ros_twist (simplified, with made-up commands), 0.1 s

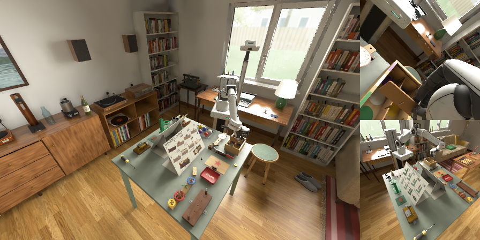R 592 263 135, -2 22 -97, -96 25 8, 0, tips 21 57 176, 33 75 178, 9 75 177, -14 61 79, -31 59 72. Base. Camera 1767 191 1064, -76 -34 -56, -40 92 -1

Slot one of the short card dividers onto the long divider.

twist: {linear: {x: -0.002, y: 0.001, z: -0.039}, angular: {x: 0.00, y: 0.00, z: 0.00}}
gripper: {position: 0.000}
thumb: {thumb_x: 0.000, thumb_y: 0.000, thumb_z: 0.000}
index: {index_x: 0.000, index_y: 0.000, index_z: 0.000}
middle: {middle_x: 0.000, middle_y: 0.000, middle_z: 0.000}
ring: {ring_x: 0.000, ring_y: 0.000, ring_z: 0.000}
little: {little_x: 0.000, little_y: 0.000, little_z: 0.000}
cmd_vel: {linear: {x: 0.000, y: 0.000}, angular: {z: 0.00}}
